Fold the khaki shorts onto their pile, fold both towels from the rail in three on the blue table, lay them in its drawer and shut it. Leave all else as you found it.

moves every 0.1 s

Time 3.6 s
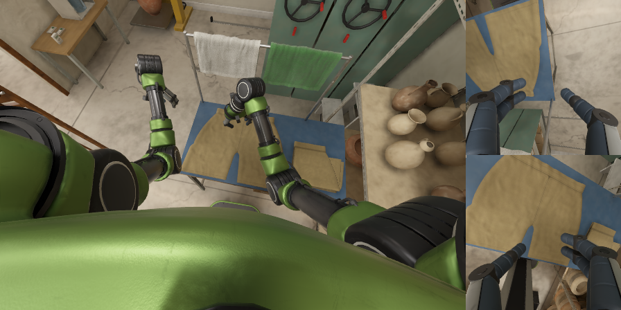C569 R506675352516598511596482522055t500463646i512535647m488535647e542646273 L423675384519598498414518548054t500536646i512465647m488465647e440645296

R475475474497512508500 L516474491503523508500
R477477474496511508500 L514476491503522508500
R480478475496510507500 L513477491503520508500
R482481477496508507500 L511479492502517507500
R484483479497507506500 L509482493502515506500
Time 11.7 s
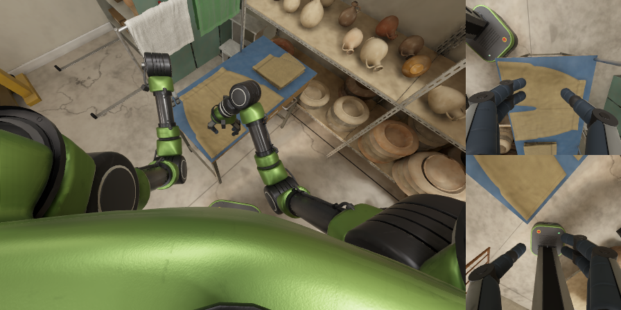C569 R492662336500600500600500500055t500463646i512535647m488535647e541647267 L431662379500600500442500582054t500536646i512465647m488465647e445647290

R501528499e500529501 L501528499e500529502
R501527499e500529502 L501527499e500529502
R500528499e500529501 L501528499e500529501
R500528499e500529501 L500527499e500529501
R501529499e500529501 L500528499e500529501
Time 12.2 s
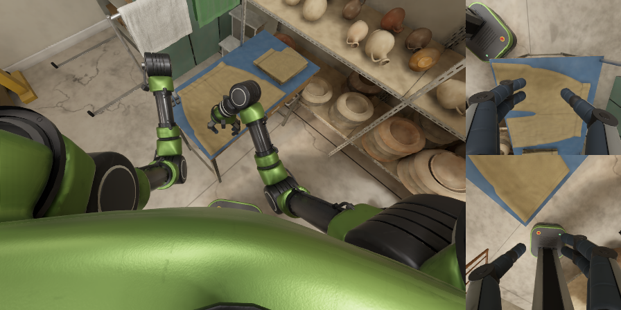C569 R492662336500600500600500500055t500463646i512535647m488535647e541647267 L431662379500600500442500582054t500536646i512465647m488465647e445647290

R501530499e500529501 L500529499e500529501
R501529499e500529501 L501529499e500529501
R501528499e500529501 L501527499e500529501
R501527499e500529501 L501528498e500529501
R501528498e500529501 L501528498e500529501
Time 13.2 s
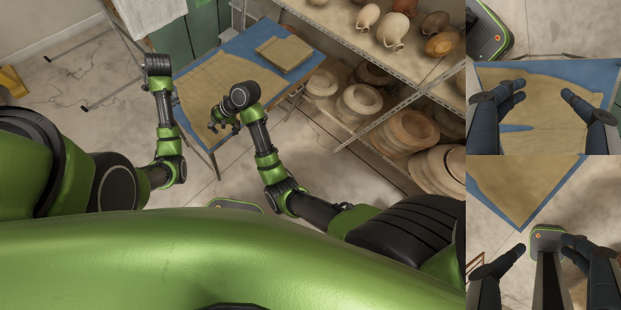C569 R492662336500600500600500500055t500463646i512535647m488535647e541647267 L431662379500600500442500582054t500536646i512465647m488465647e445647290

R501528499e500529501 L501528499e500529501
R501528499e500529501 L501528499e500529501
R501528499e500529501 L500528499e500529501
R501527499e500529501 L500527499e500529502
R501524499e499528503 L500524499e500528503
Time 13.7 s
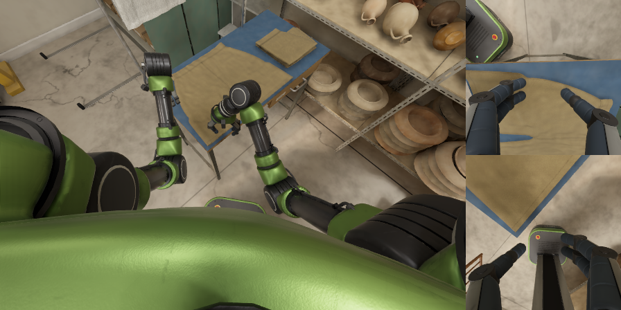C569 R492662336500600500600500500055t500463646i512535647m488535647e541647268 L431662379500600500442500582054t500536646i512465647m488465647e445647290

R501520499e499525503 L501519499e500525504
R501514499e499518503 L501513499e500518503
L501507499
hold
hold
hold
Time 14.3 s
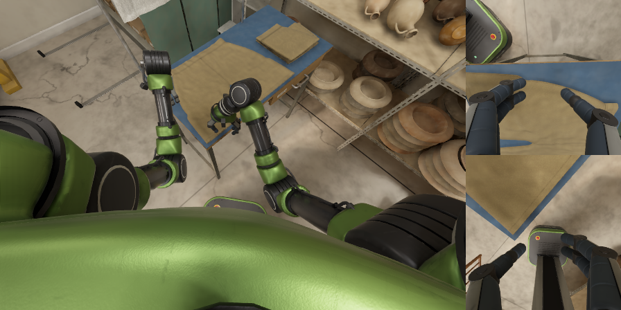C569 R492660336500600500600500500055t500463646i512535647m488535647e541648268 L431660380500600500442500582054t500536646i512465647m488465647e445648291

R499502499 L500501502
R497503501500501500500 L499502507
R494504502500502500500 L497504515
R491505504500503500500 L496505523500501500500
R488507505500503500500 L494507531
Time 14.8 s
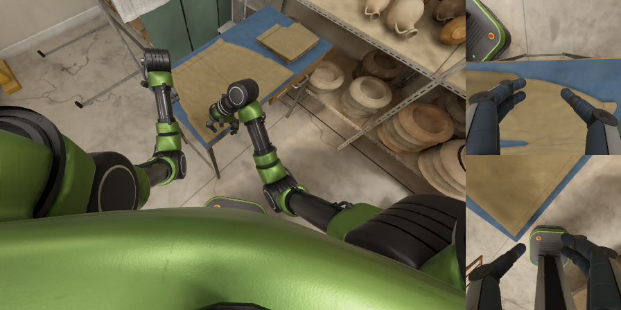C569 R490661337501600500600499499055t500463646i512535647m488535647e540648269 L430661383500600500442500582054t500536646i512465647m488465647e444647293

R485508507500504500500 L493508537
R484509507500504500500 L492509541501501500500
R483509508501505501500 L491509543501502500500
R483510508501504501500 L491509544
R483510508501505501500 L491509544
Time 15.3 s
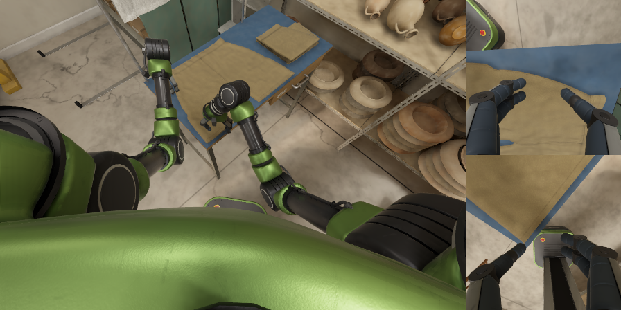C569 R483665340500600500600500493055t500463646i512535647m488535647e538647270 L426665401501600499444501583054t500536646i512465647m488465647e443641305

R483510508500505500500 L492509544501501501500
R483510508500505500500 L492509544
R483509508500504500500 L492509544501502500500
R483509508500504501500 L491509543
R483510508500504501500 L491509543501502500500
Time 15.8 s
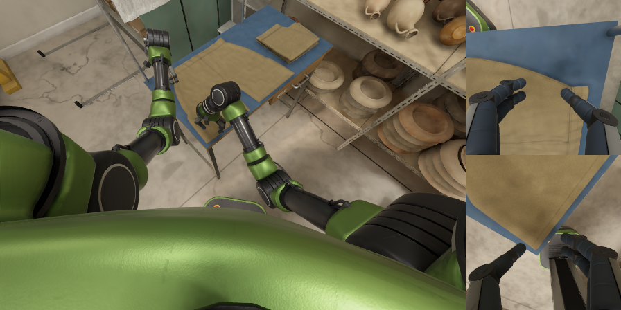C569 R476669344500600500599500487055t500463646i512535647m488535647e535645272 L423670419500600499446501584054t500536646i512465647m488465647e441631318

R483510508500505501500 L492509542
R485508507501505500500 L493508539
R487507506501504500500 L494506534501501500500
R490505504 L495504526
R493504503 L496502518
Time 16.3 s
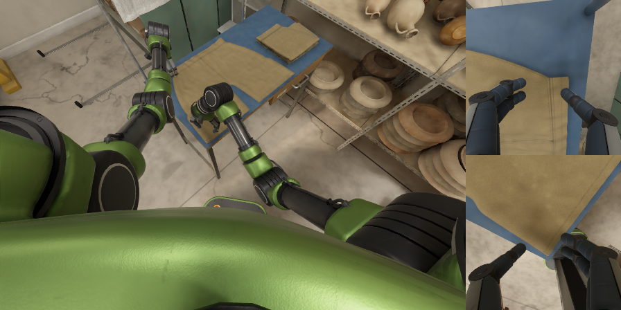C569 R471673347500600500598500481055t500463646i512535647m488535647e532644273 L420673433500600500447501585054t500536646i512465647m488465647e439616331

R496502501500501500500 L498501510
hold
hold
hold
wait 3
R501501500 L501500498
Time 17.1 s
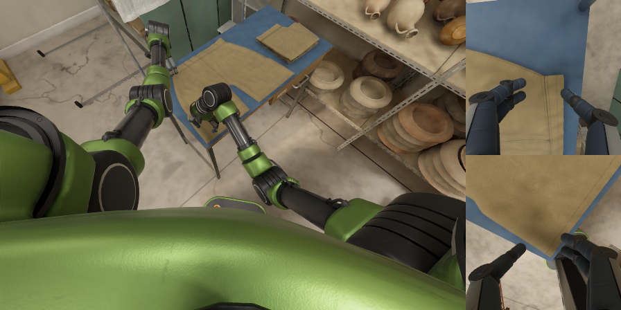C569 R470673347500600500598500481055t500463646i512535647m488535647e531643274 L420673435500600500447500585054t500536646i512465647m488465647e438612334

R500503500 L502502498
R499507501 L503506497
R499510502 L504509497500500501500
R499513502 L504512497
R499514502 L504513497
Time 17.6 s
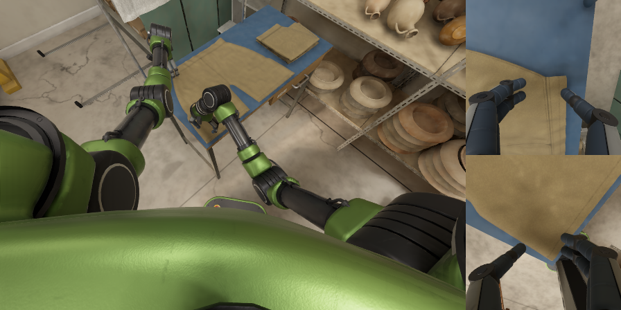C569 R469677348500600500598500481055t500463646i512535647m488535647e531643274 L421677435500600500447500585054t500536646i512465647m488465647e439612333

R499514501 L503513497
R500514500 L502513497500501500500
R500514499 L501514498
R501514499 L501513498
R501512499 L500511498
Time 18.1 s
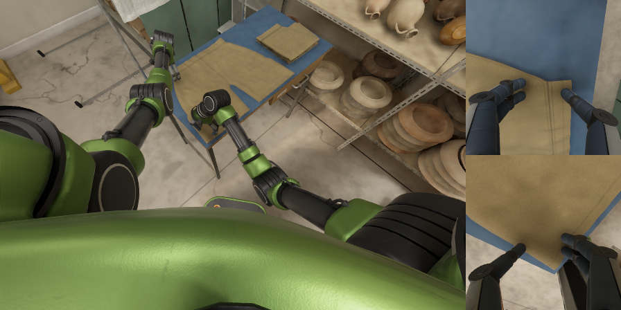C569 R469683349500600500598500481055t500463646i512535647m488535647e532644274 L421683434500600500448500585054t500536646i512465647m488465647e439611334

R501509499 L501508498
hold
hold
hold
hold
R501502499 L501502498t500501500
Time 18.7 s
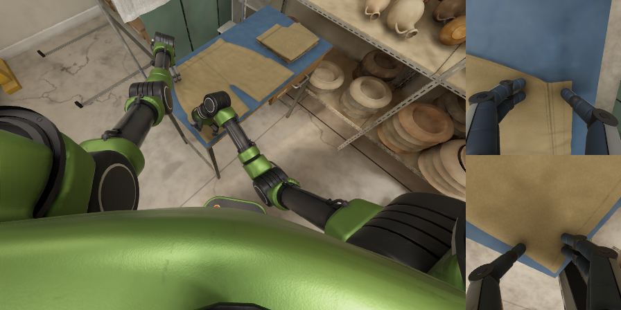C569 R469684349500600500598500481055t500463646i512535647m488535647e532644274 L421684435500600500448500585054t500536646i512465647m488465647e439610335

R501503499 L501503498
hold
Ri500501500 L501503498
R500503499m500501500
hold
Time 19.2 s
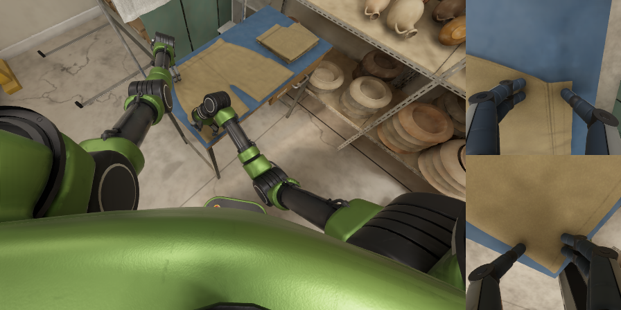C569 R469684349500600500598500481055t500463646i512535646m488535646e532644274 L421684435500600500448500585054t500536645i512465647m488465646e439609336

hold
Rt500503500i500498500m500498500 Lt500498500i500502500m500502500
Rt500509498i500493499m500493499 Lt500492499i500506499m500506499
Rt500514497i500489498m500489498 Lt500487497i500510498m500510498
Rt500514497i500488498m500489498 Lt500487497i500511498m500511498
Rt500513497i500488498m500488498 Lt500486497i500513498m500513498
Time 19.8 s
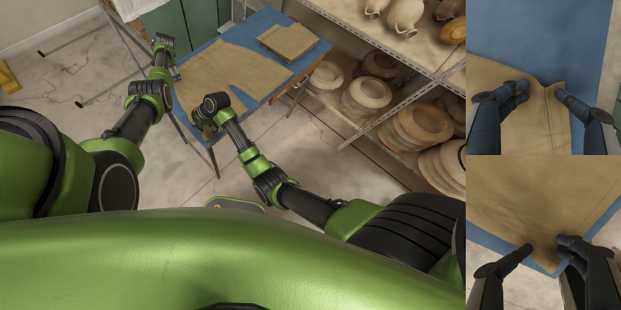C569 R469685349500600500598500481032t500477643i512526645m488526644e532644274 L421685435500600500448500585035t500524643i512472645m488472645e439609336

Rt500507499i500493500m500493500 Lt500492499i500509499m500509499
Rt500503501m500496501 Lt500495500i500508500m500507500
Rt500499502 Lt500499501i500504500
Rt500498501i500500501m500500501 Li500503501m500503501
Rt500496501i500502501m500502501 Lt500502502i500502501m500501501
Rt500495502i500502502m500503502 Lt500498500i500505500m500504500
Rt500495502i500503502 L499502498m500505500
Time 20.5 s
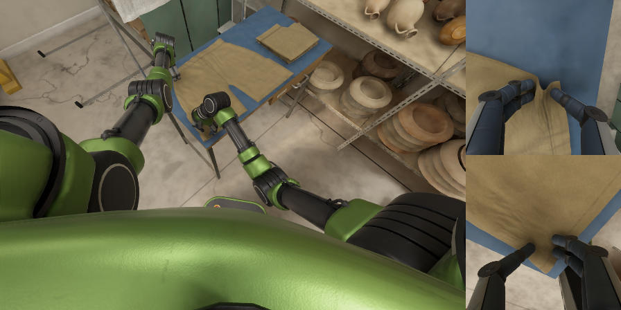C569 R469685349500600500598500481026t500478644i512521645m488521645e532644274 L421684435500600500448500585024t500519644i512478646m488478646e439609336

Rt500500501i500501501m500501501 Lt500492498i500509498m500509498
Rt500510497i500494499m500494499 Lt500491497i500510497m500510497
Rt500517494i500489497m500488497 Li500509498m500509498
Rt500516494i500489497m500488497 Lt500497500i500505500m500506499
Ri500491498m500491498 Lm500506499
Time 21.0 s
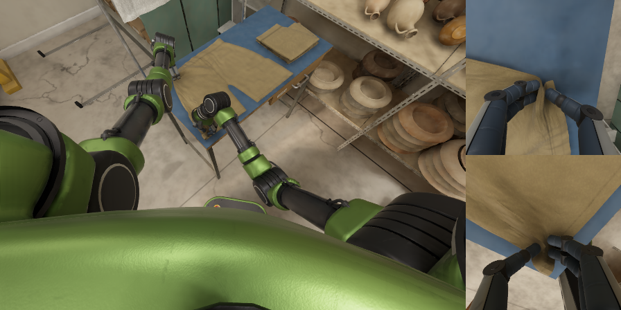C569 R469685349500600500598500481006t500489641i512513644m488512643e532644274 L421685435500600500448500585009t500511641i512486644m488483645e439609336

Rt500505499 Lt500499501i500503500
Rt500503500i500497500 Lt500496499i500505499m500508499
Rm500498500 Lt500493497i500508497m500511497
Rt500505499i500497500m500497500 Lt500490496i500510497m500513497
Rt500508497i500495499m500495499 Lt500487494i500513495m500516495
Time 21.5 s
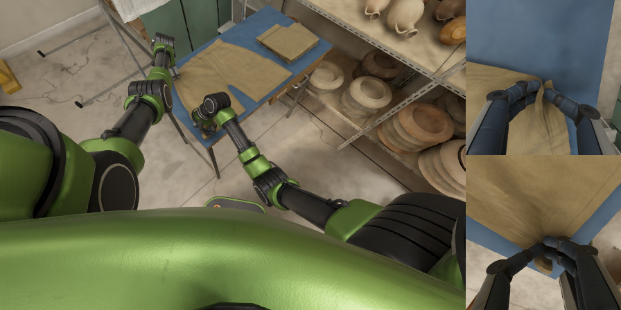C569 R469685349500600500598500481000t500492641i512508643m488508643e532644274 L421685435500600500448500585003t500507641i512488644m488486645e439609336

Rt500511495i500493497m500492497 Lt500487494i500513495m500516494
Rt500514493i500490496m500490496 Lt500487494i500514495m500517494
Rt500515493i500489496m500490496
Rm500490496 Li500515494
Rt500516492i500488495m500489495 Lt500487493m500517493
hold
Rm500489495
hold
hold
Rt500517491
Rm500489495
Ri500487494
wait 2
R501497499500501501500 L500500499
R502492499501501501500 L500498499
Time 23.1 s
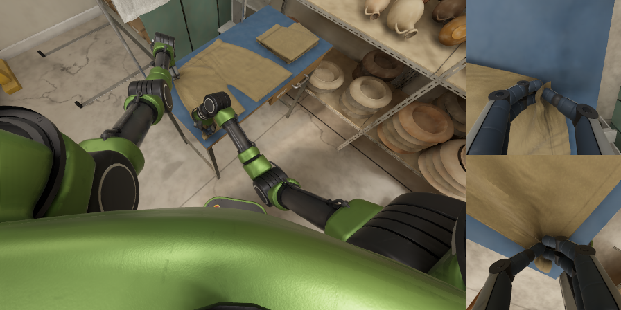C569 R469685349500600500598500480000t500494642i512507644m488505644e532644274 L421685435500600500448501585000t500505641i512490645m488487645e439609336

R502485499501502502500 L500495499500499500500
R502478499502502503500i500486494m500490496 L500492498
R503470500502503504500m500491496 L500488498499498500500
R504464500503504505500t500515492 L501484498i500515494
R506459502503505505500t500515492i500485493 L502482499499498499500t500486493
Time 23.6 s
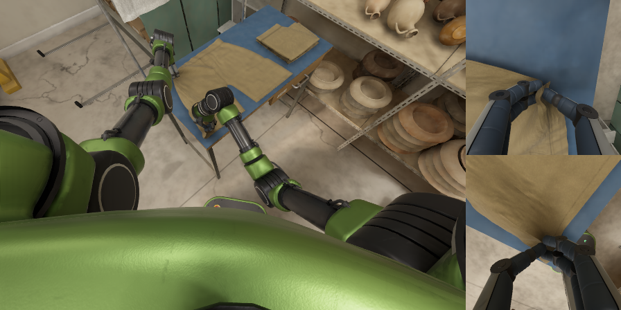C569 R470675349495600503597505477000t500496641i512508645m488502643e533645272 L421682434500600499446501584000t500506641i512490645m488489645e439610335

R507457503503505506500m500491495 L503481500
R508456504503505506500t500515492 L503482500499498498500
R508457504503505506500 L503481500m500516493
R510459505503505506500 L503482500499498499500
R511460506503505506500 L503482500499498499500i500515493
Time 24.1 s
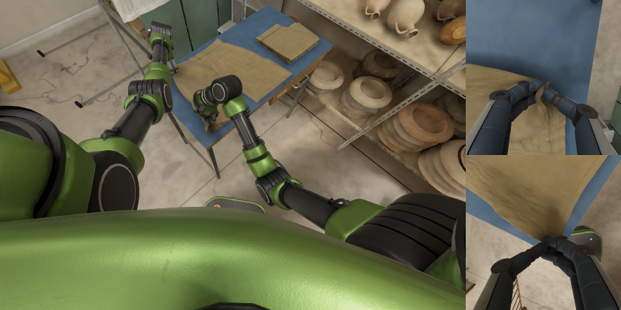C569 R472659351488599508594514471000t500496641i512508645m488502643e534644274 L422675435503600497445504583000t500506641i512490645m488489645e439609335

R513461508503505506500m500490495 L504482500498498499500m500517493
R515462509503504506500i500484492 L504482501498498499500
R519464512503504507500t500516491 L505483501498498499500
R521465514503504507500 L506484502499497499500
R524466516502505507500 L507484502499497499500t500485492
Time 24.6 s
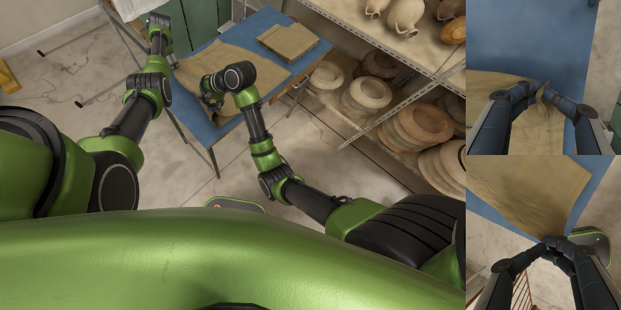C569 R478645356479597513591524466000t500497641i512508645m488501643e536643277 L424669436504600495442507581000t500506641i512490645m488489645e439605338

R527466518502505507500 L507485502499497499500
R529468519502504506500 L507485503499497499500i500516493
R529470520503504506500 L507485503499498499500
R527474518503503505500i500486494 L507487502499498499500
R524480516502503505500 L507489501499498499500
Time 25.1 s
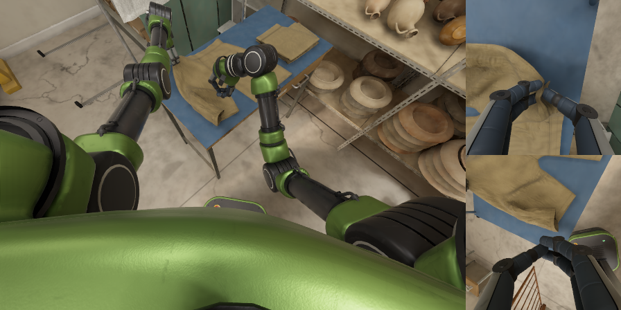C569 R488633364472595517587532462000t500499640i512503643m488502643e540641283 L427664438506600493440509579000t500506641i512490645m488489645e440599341

R519484512t500493505i500504503m500503503 L505492500
R514489509501502503500t500495505i500501503m500502503 L504493500
R508493505t500497504
Rt500504499i500496499m500497499
Rt500509496i500492497m500493497
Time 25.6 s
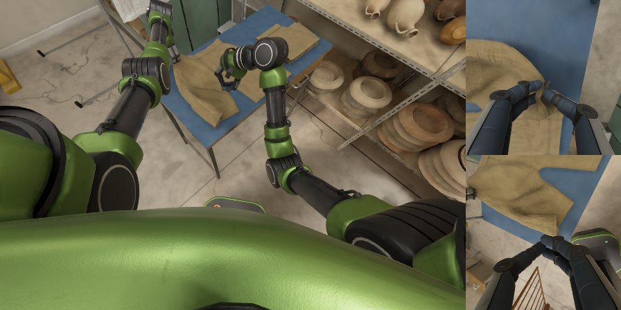C569 R493630367470593519585535460000t500496644i512504646m488504646e542640286 L428663438506600493439510579000t500506641i512490645m488489645e441596342

Rt500502499i500497499m500497499
Ri500498499m500498500
Rt500500499m500499500
R500501498t500493501i500507501m500507501
R498502498499500499500t500477503i500520502m500520502
R495505497499501498500t500466502i500533501m500533501
R492508497498502498500t500473500i500526500m500526500
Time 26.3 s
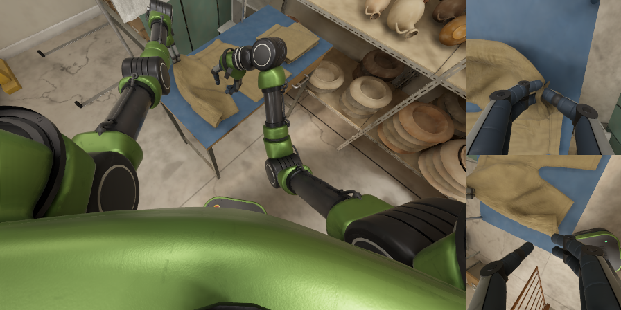C569 R492631367471594518585534460040t500470647i512526648m488526648e541640286 L428663438506600493439510579000t500506641i512490645m488489645e441596342

R489512497498502497500t500481498i500521498m500521498
R487516497497503496500
R485519496497503495500i500507499m500507499
R484522496496503495500m500503500
R483524496496503494500
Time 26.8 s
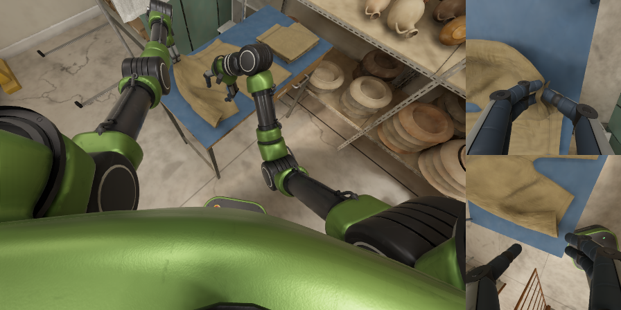C569 R486638366477596515585527455068t500457645i512542646m488542646e538640284 L428663438506600493439510579000t500506641i512490645m488489645e441596342

R483525497496503494500
R483525497496504494500
R484525498496504494500
R485526498496504494500
R486527498496503494500
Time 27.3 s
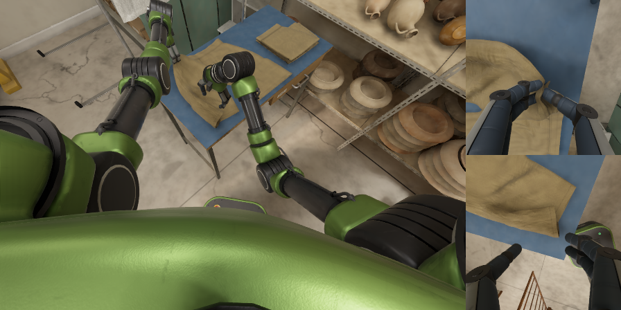C569 R480648365486599510585517450068t500457645i512542646m488542646e534640283 L428663438506600493439510579000t500506641i512490645m488489645e441596342

R486527499496503495500
R486528499496504495500
R487528499497504495500
R487529500497503495500
R488530500497503495500
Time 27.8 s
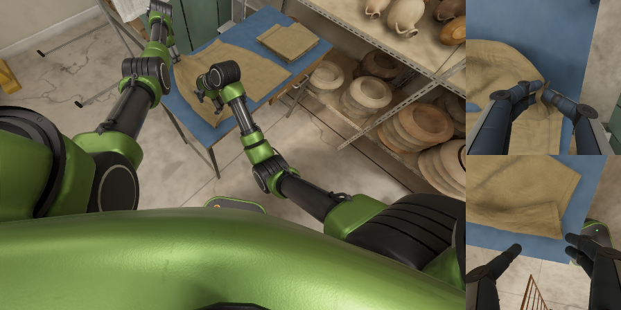C569 R474660366493600505583508445068t500457645i512542646m488542646e531639282 L428663438506600493439510579000t500506641i512490645m488489645e441596342

R489531500497503496500
R490531500497503496500
R492530501498503497500
R493526500498502497500
R494522500499502497500
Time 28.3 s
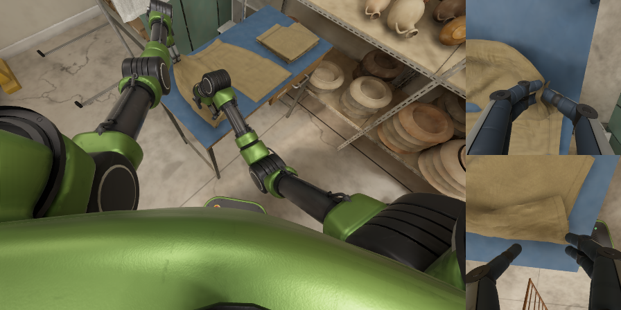C569 R471671366498600501582502442068t500457645i512542646m488542646e528638283 L428663438506600493439510579000t500506641i512490645m488489645e441596342

R496517500
R497512500499501499500
R499507500
hold
hold
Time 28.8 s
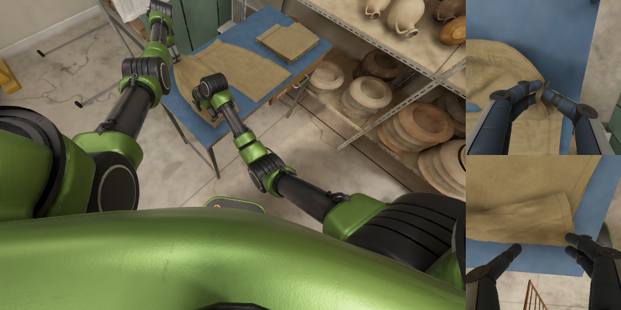C569 R470676366500600500581500441068t500457645i512542646m488542646e527637283 L428663438506600493439510579000t500506641i512490645m488489645e441596342

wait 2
R501501499
R501504499
R501508499
R501511499
R501513499
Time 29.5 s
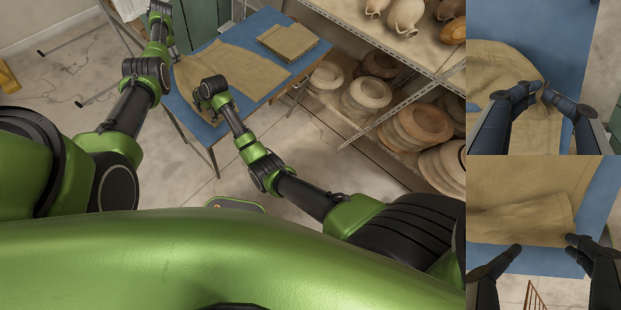C569 R470678367500600500581500441068t500457645i512542646m488542646e528637283 L428663438506600493439510579000t500506641i512490645m488489645e441596342

R502513499
R502514499
R502514499
R501512499
R501509499
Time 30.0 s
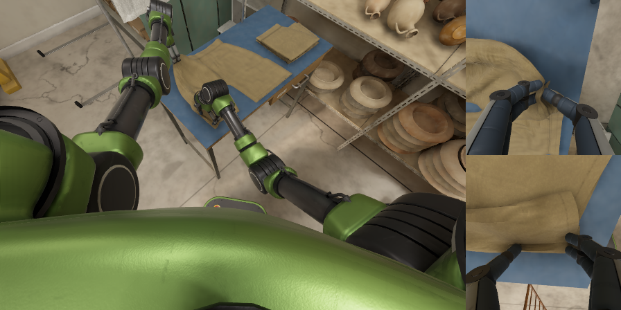C569 R470683367500600500581500441068t500456645i512542646m488542646e528638282 L428663438506600493439510579000t500506641i512490645m488489645e441596342

R501506499t500501500
hold
hold
Ri500499501
hold
Rt500501501
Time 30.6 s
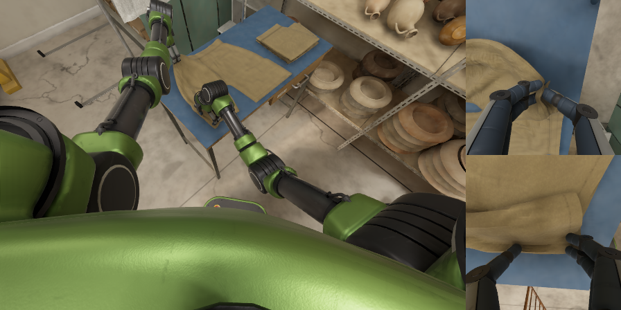C569 R470684367500600500581500441069t500457645i512543646m488542646e528638283 L428663438506600493439510579000t500506641i512490645m488489645e441596342

Ri500499502
Rt500502500i500498501m500498500
R501504499t500508499i500494500m500494500
R500504500t500515497i500488499m500488499 L502498497
R499504500t500524495i500480498m500481497
R498503501t500523494i500478497m500480496 L502499496
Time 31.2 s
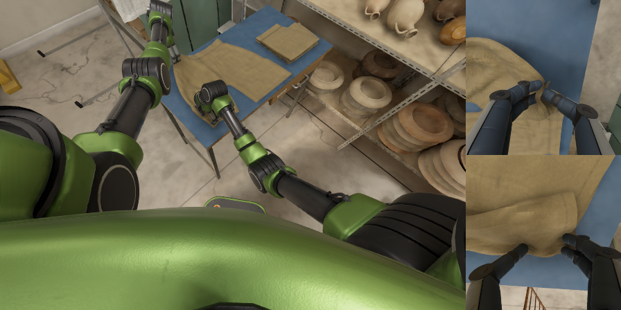C569 R470684367501600499581499441044t500472643i512534645m488532645e528638283 L428663438506600493439510579000t500506641i512490645m488489645e441596342

R498503501t500515497i500483498m500485498 L502499496
R498502501t500506499i500490499m500493499
R498501501t500495503i500500502m500502502
R498501501t500488504i500507503m500508503 L502498497
R498501501t500486504i500509503m500510503 L502498497
